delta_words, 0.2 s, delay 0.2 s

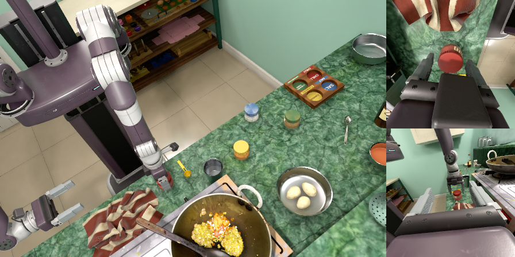R -518 813 380, 85 0 53, 53 -1 -85, 86. L -281 991 512, 0 100 -1, -41 1 91, 80. Base. Camera 1050, -13 80 59, 99 16 0

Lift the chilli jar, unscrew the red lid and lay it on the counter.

R right 0 tipaway 0 L up 5 tipaway 0 close 29 B500500500
